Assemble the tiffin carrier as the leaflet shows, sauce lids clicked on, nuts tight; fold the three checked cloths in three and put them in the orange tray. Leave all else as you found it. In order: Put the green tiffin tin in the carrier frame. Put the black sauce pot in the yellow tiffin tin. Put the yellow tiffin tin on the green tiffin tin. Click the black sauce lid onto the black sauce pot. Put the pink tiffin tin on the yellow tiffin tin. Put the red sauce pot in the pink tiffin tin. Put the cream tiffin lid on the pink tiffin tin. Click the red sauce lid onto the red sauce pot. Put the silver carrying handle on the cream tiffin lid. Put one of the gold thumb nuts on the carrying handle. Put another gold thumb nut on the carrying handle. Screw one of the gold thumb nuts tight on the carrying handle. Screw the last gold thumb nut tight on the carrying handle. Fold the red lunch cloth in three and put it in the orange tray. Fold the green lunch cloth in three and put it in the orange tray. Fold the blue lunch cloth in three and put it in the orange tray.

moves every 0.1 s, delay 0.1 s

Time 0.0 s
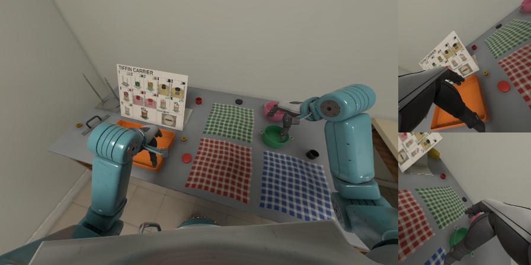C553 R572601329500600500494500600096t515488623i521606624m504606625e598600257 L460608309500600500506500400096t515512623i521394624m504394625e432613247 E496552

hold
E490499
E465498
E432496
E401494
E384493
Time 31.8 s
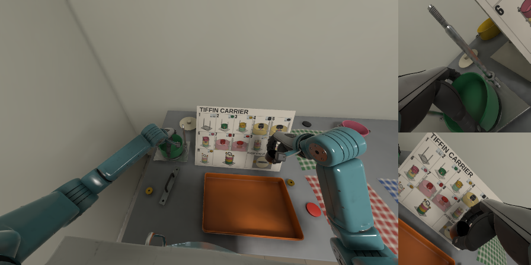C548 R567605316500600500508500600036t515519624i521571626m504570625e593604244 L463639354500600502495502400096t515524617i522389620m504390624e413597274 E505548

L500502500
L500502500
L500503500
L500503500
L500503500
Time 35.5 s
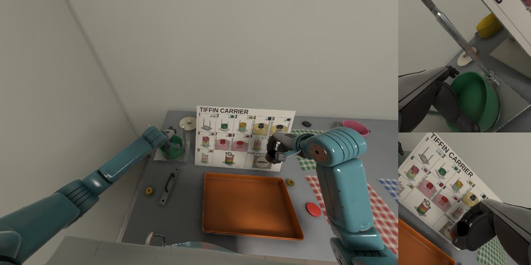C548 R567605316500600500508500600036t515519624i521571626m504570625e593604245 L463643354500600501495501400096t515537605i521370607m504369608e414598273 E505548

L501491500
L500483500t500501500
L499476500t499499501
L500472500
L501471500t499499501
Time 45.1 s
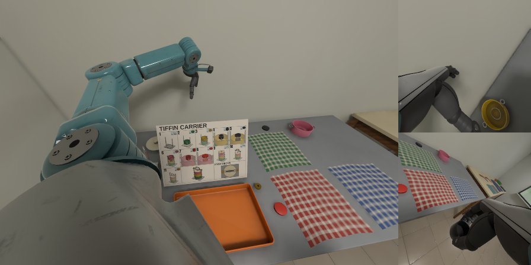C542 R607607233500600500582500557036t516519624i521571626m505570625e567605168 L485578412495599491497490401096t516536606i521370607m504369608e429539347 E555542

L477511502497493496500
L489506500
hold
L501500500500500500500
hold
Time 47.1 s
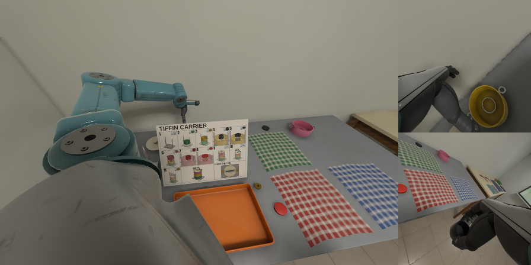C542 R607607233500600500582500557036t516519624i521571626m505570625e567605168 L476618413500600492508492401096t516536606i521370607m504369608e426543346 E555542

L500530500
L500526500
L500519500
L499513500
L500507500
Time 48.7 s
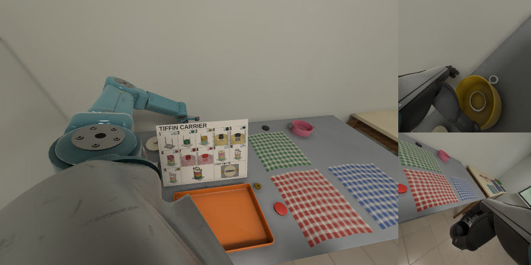C542 R607607233500600500582500557036t516519624i521571626m505570625e567605168 L476641413500600492508492401096t516536606i521370607m504369608e436548350 E555542

L500513501
L499513500
L500511500
L500508500
hold
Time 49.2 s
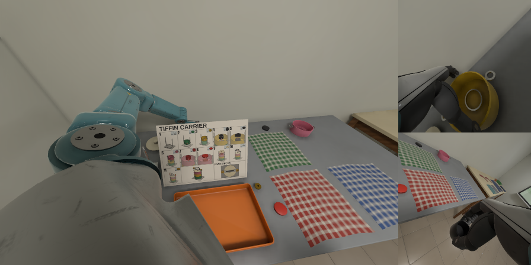C542 R607607233500600500582500557036t516519624i521571626m505570625e567605168 L477647413500600492508492401096t516536606i521370607m504369608e439550351 E555542

hold
hold
Lt500495505i500505504m500505505
hold
Li500504504m500505504
Lt500497503i500503504m500506505
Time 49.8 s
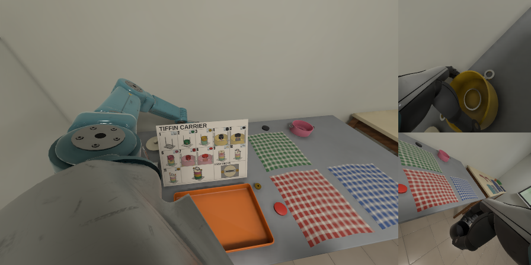C542 R607607233500600500582500557036t516519624i521571626m505570625e567605168 L476647413500600492508492401096t515532611i521375611m504374612e439551351 E555542

Li500504503m500505504
Lt500497502i500506504m500505504
Lt500497502i500507505m500505504
Lt500497502m500505504
Lt500497502i500505504m500505504
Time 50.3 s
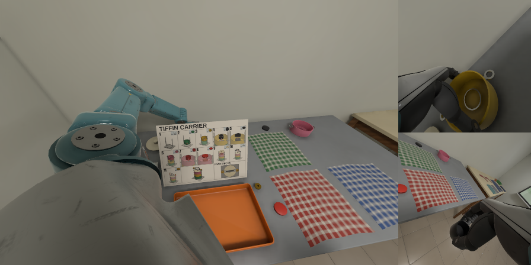C542 R607607233500600500582500557036t516519624i521571626m505570625e567605168 L476647413500600492508492401096t516528614i521381616m504381618e439551351 E555542

Lt500502499i500500499m500506504
Lt500503498i500499499m500506503
L500501500m500506503
Lm500506503
Lt500496502i500503501m500502500
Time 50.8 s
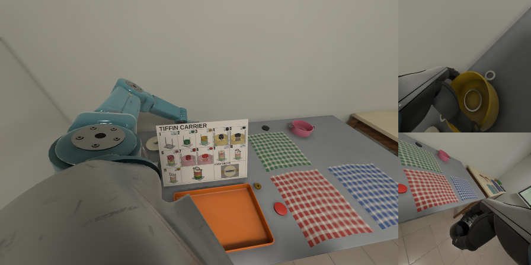C542 R607607233500600500582500557036t516519624i521571626m505570625e567605168 L476647413500600492509492401096t516530612i521381616m504389623e439551351 E555542

Rt502516497i499489497m500494498 Lt500485507i500511504m500505500
Lt500476510i499517506m500509500
Lt500475510i499517506m500513502
Lt500475509i499517506m500516503
Lt500475508m501517503
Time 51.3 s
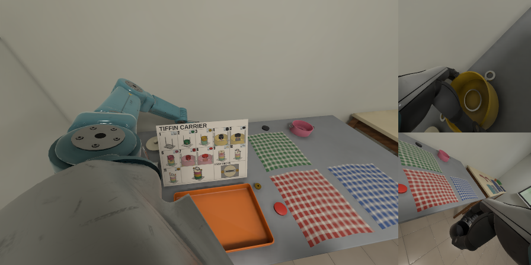C542 R607607233500600500582500557036t517519624i521571625m504570625e567605168 L476647413500600492508492401096t516524617i521388619m504389623e439551351 E555542

hold
hold
L500498500
L500495500
L501489500t498476507i499517505
L501485500
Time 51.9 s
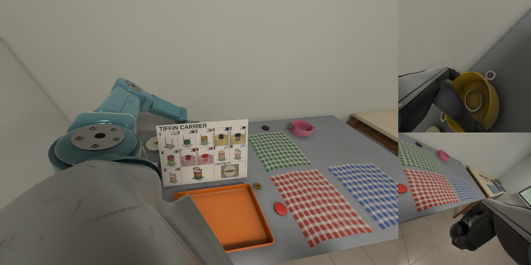C542 R607607233500600500582500557036t517519624i521571625m504570625e567605168 L476646413500600492509492401096t517524617i521388620m504390624e438550351 E555542

L500483500
Rt500517497 L500484500
L500485500t497477506
L500485500
L500487500
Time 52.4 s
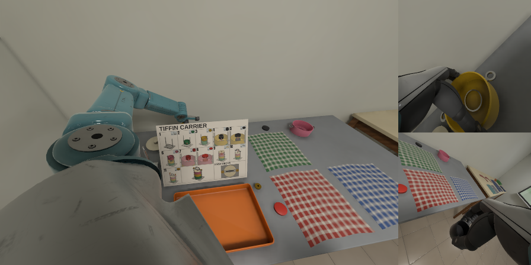C542 R607607233500600500582500557036t516519624i521571625m504570625e567605168 L476637413500600492509492401096t516523617i521388620m504390624e434547350 E555542

L500491500
L500495500
Lt497479506m501518502
hold
hold
L501494500
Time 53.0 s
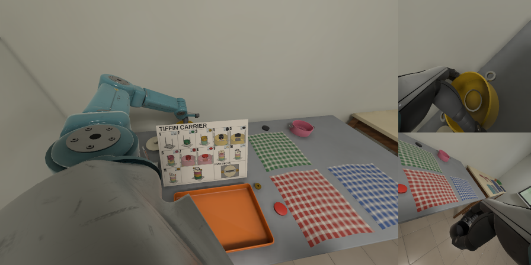C542 R607607233500600500582500557036t516519624i521571625m504570625e567605168 L476634413500600492508492401096t516523617i521388620m504390624e432546349 E555542

L501487500
L500479500t498480506
L499473500
Rt499517497 L500466500
L500462500
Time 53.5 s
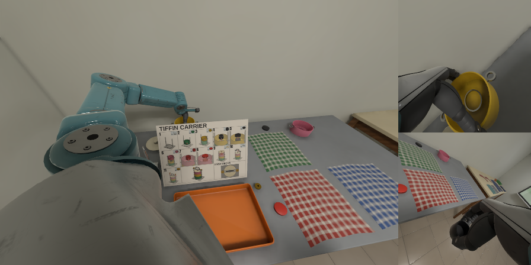C542 R607607233500600500582500557036t516519624i521571625m504570625e567605168 L476625413500600492509492401096t516524617i521388620m504390624e429544348 E555542

L500461500t497481506
L500461500
L500461500
L500461500
L500460500
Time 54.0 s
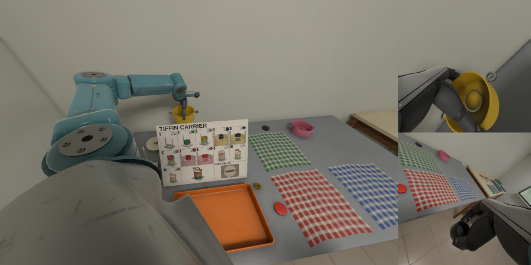C542 R607607233500600500582500557036t514519624i521570625m504570625e567605168 L476604413500600492509492401096t515524617i521389620m504390624e424542345 E555542

L501460500t498482505m501518502
L500461500
L500461500
L499461498
Rt502517496i500490498 L498462495
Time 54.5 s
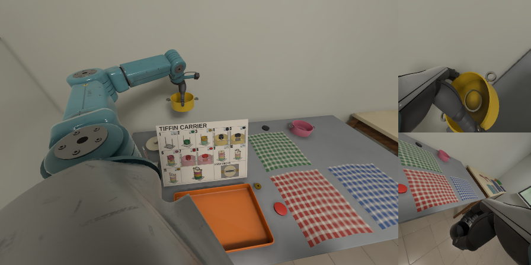C542 R607607233500600500582500557036t514519624i521570625m504570625e567605168 L476583413500600492508492401096t515524617i521389620m504390624e422540344 E555542

L492468487
L487475479e485503491
L482486472e479507486
L480495469t498484505i499518505m501519503e476509482
L480501467e474509480
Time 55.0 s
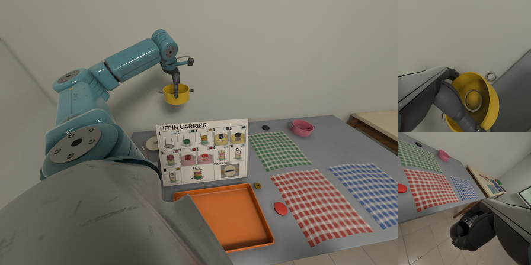C542 R607606233500600500582500557036t515519624i521571625m504570625e567605168 L470570403500600493508493401096t515524617i521389620m504390624e417540340 E555542

L480503467e475509477
L479503467e477509475
L479503467e478510474
L480503467e479510473
L480503467e481510472
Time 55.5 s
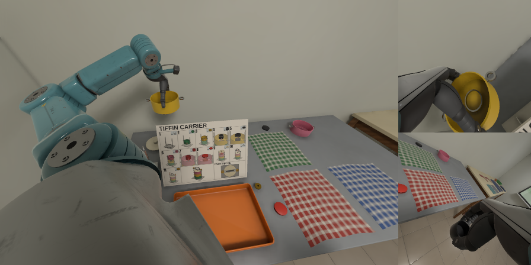C542 R607607233500600500582500557036t515519624i521571625m504570625e567605168 L459572386500600493508493401096t515524617i522389620m504390625e404545328 E555542

L479502467e483511471
L479502467
L480503467
L480503468
L482503470
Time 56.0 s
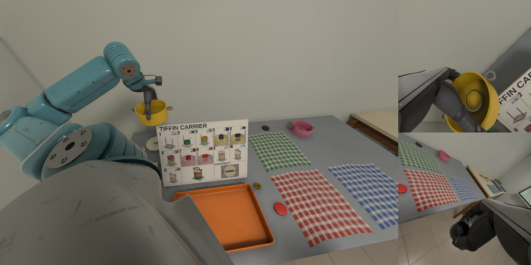C542 R607607233500600500582500557036t515519624i521571625m504570625e567605168 L447574367500600493508493401096t515524617i522389620m504390625e393552308 E555542

L484502474e493512472
L488501481t499483505i498518505m501520502
L492501487
L496501493
hold
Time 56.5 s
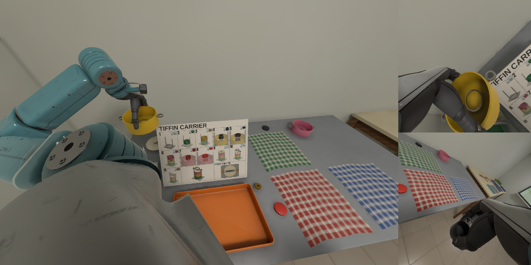C542 R607607233500600500582500557036t515519624i521571625m504570625e567605168 L441575357500600492509492401096t517524617i521389620m504391625e390556297 E555542

hold
L500499501
hold
hold
L501500500 B500500501
L502500501
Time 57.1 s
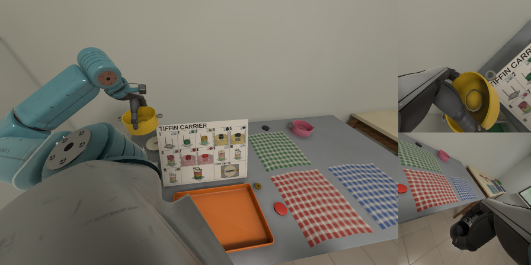C542 R607607233500600500582500557036t515519624i521571625m504570625e567605168 L441574357500600492508492401096t517524617i521389620m504391625e390556297 E555542

L502499501 B500500502
L503499501500501500500 B500500503
L504499501t496483505 B500500504
L504500501500501500500 B500500504
L505500502 B499500505
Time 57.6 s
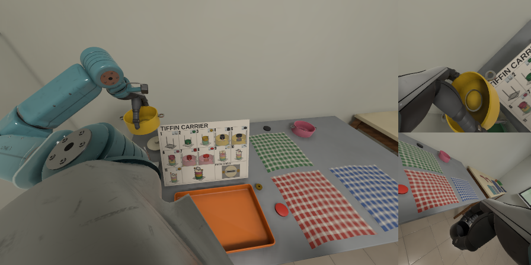C542 R605606232500600500582500558036t515519624i521571625m504570625e566605166 L440574354500600492509492401096t517524617i521389620m504391625e388555295 E555542

L506500502500501500500 B499500505
L506499502500502500500 B500500506
L507499502 B500500507
L508500503500501500500 B500500508
L508500502500502499500 B500500508
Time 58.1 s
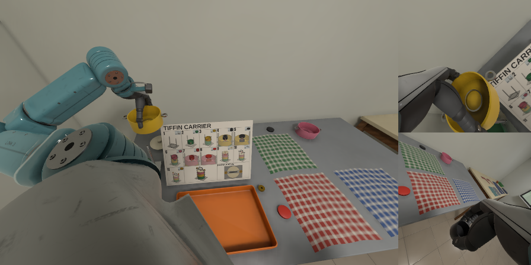C543 R610606232500600500581500559036t515519624i521571625m504570625e571605165 L446574354500600492508492401096t516524617i521389620m504391625e393554295 E555542

Rt502517497i499489498 L509500502500502499500 B499500509
L510499503500502500500 B499500510
L511499503500502500500 B500500510
L512500503500502500500i499519505 B500500510
L512500503500503500500e504500511 B499500511
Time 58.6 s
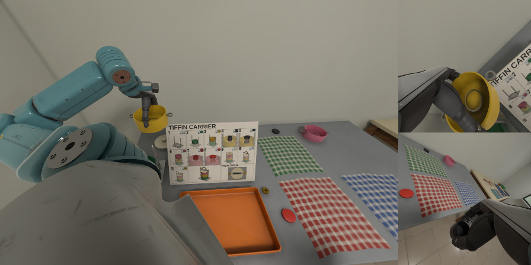C543 R610606232500600500581500559036t516519624i521571626m504570625e571605166 L451574355500600492504492400096t516524617i521389620m504391625e394552300 E555542

L512499503500503500500e504500512 B499500512
L513499503500503500500e506497514 B499500513
L515500504500503500500e506495514 B500500514
L515500504e506496514 B500500514
L515500503500502500500 B499500514
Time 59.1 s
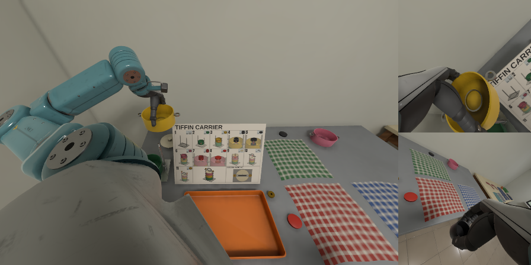C542 R609607233500600500582500557036t516519624i521571626m504570625e569606166 L459575361500600492497492400096t516524617i521389620m504391625e397552311 E555542

L515499503500503500500 B499500515
L516499503500504500500 B499500516
L517499503500504500500 B499500516
L518499503500504500500 B499500516
L519500503500503500500 B500500517
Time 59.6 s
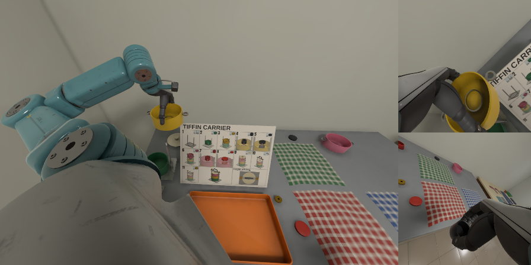C542 R607610234500600500582500557036t516519624i521571626m504570625e568609169 L468578364499600492490492401096t516524617i521389620m504391625e400552322 E555542

L519500502500503500500 B500500518
L519500502500504500500 B499500518
L520499502500504499500 B499500519
L520499502500504499500 B499500519
L521500502500504500500 B499500519
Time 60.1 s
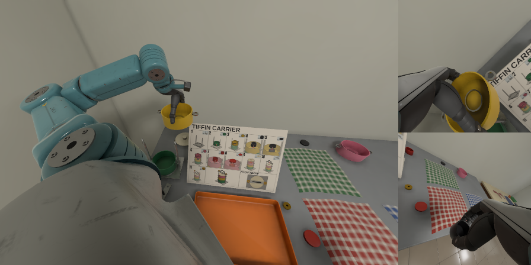C542 R607610234500600500582500557036t516519624i521571626m504570625e568609169 L478578365499600492484492402096t516524617i521389620m504391625e406549330 E555542

L522500501500504500500 B499500520
L522499501500505500500 B499500521
L522499501500505500500 B499500521
Rt500517497 L523500500500504500500 B499500521
L524500500501504500500 B499500521
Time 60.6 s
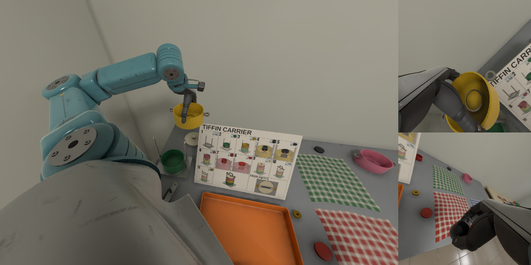C542 R611608238500600500580500560036t516519624i521571626m504570625e574606171 L489575365498600492479492403096t516524617i521389620m504391625e414542334 E555542

L524499499501505500500 B499500522
L524499499500505499500 B499500522
L524499499500505499500 B499500523
L524500498500505500500t496483505i499520505 B499500523
L525500497500505500500 B499500523
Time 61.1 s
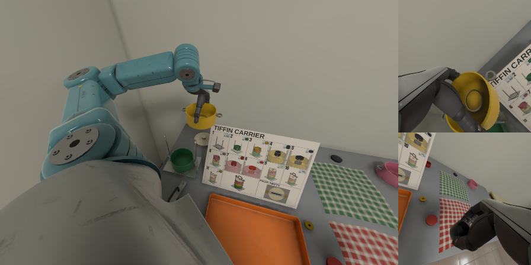C542 R610613235500600500582500558036t516519624i521571626m504570625e571612168 L503581365498600493469492405096t516524617i521389620m504391625e425546343 E555542

L525500497500505500500 B499500523
L525499497500505500500 B499500523
L525499497500505500500 B499500524
L526499496500505499500 B499500524
L526500495500505499500e523494509 B499500524
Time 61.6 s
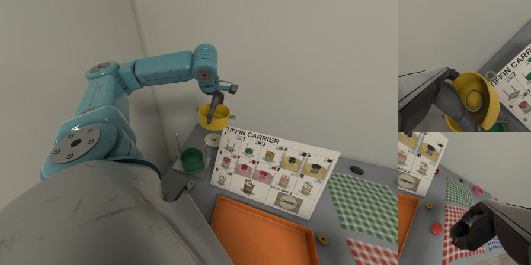C542 R608610238500600500581500558036t516519624i521571626m504570625e569609171 L514578366497600493461492408096t516524617i522389620m504391625e433541352 E555542

L526500494500505500500e523493508 B499500524
L526499494500505500500e523493508 B499500525
L526499494500505500500e523494506 B499500525
L525499494500505500500 B499500525
L525499492500505500500 B498501525
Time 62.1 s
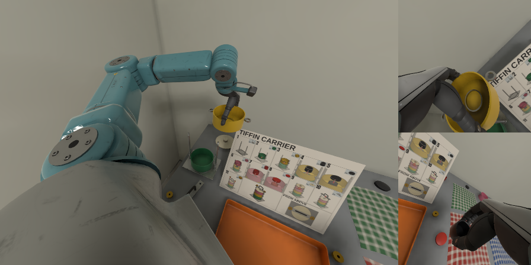C542 R608607237500600500581500559036t516519624i521571626m504570625e570606171 L527575361496600493453492412096t516524617i522389620m504391625e445534353 E555542

L526500492500505499500 B498501525
L526499492500505499500 B499500525
L526500491500505500500 B499499525
L526500490500505500500 B499500525
L525499490500506500500 B499500525
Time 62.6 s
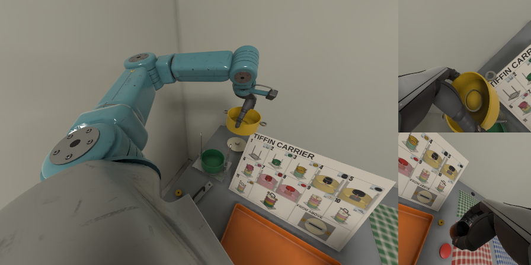C542 R611608236500600500580500560036t516519624i521571626m504570625e574607169 L543576355495600493446492416096t516524617i522389620m504391625e460534352 E555542

L524499490500506500500e521494500 B499500525
L524500489500505500500 B499500525
L524499488500505499500 B499500525
L524499488500505499500 B499500525
L524500488500505500500 B499500524
